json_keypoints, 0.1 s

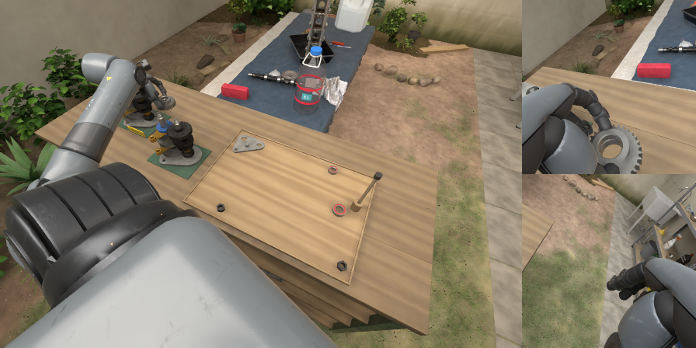R 487 -380 331, 0 0 -100, 100 0 0, 96, tips 17 -13 122, 29 106 123, 6 107 125, -18 107 121. L 355 735 244, 31 -23 -92, -48 -88 6, 19, tips 15 -23 108, 26 -71 109, 6 -45 63, -13 -42 57. Base. Head 43 54. Camera 104 51 721, 43 40 -81, 68 -73 0
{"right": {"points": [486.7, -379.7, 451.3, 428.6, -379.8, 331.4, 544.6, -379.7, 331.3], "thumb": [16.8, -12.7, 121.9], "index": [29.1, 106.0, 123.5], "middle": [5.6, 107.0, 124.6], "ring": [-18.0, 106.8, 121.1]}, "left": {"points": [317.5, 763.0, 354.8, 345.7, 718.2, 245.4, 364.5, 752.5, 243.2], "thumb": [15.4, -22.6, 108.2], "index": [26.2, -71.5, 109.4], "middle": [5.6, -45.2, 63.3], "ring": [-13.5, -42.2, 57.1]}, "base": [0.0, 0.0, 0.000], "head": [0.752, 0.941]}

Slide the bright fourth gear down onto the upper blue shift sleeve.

{"right": {"points": [486.4, -380.4, 451.3, 428.4, -380.5, 331.3, 544.4, -380.4, 331.3]}, "left": {"points": [290.3, 776.8, 350.2, 322.0, 738.8, 240.2, 333.6, 760.0, 238.9], "thumb": [21.3, -47.8, 97.0], "index": [24.2, -46.5, 95.7], "middle": [5.6, -45.2, 63.2], "ring": [-13.3, -41.8, 57.4]}}
